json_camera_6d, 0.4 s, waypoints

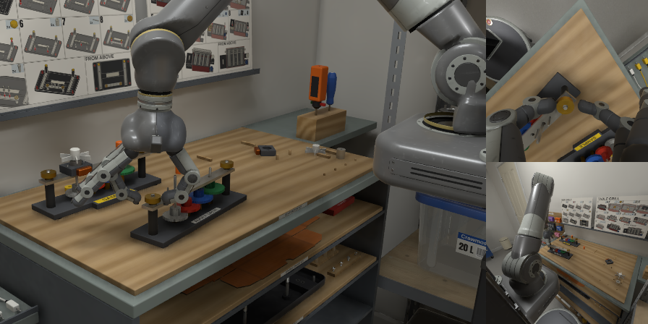R -167 73 1039, -9 95 31, -99 -4 -16, 36, tips 0 -31 158, 30 124 157, 0 28 160, -30 125 157. Base. Camera 1375, 4 -95 -32
{"arm": {"position": [-0.167, 0.073, 1.039], "rotation": [0.135, 0.320, -0.938, -0.987, -0.038, -0.156], "gripper": 0.036, "thumb": [0.000, -0.031, 0.158], "index": [0.030, 0.124, 0.157], "middle": [0.000, 0.028, 0.160], "ring": [-0.030, 0.125, 0.157]}, "base": [0.000, 0.000, 0.000]}

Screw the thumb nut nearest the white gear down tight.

{"arm": {"position": [-0.167, 0.072, 1.038], "rotation": [0.148, 0.318, -0.936, -0.985, -0.034, -0.167], "gripper": 0.026, "thumb": [0.000, -0.026, 0.158], "index": [0.030, 0.125, 0.157], "middle": [0.000, 0.023, 0.160], "ring": [-0.030, 0.125, 0.157]}, "base": [0.000, 0.000, 0.000]}
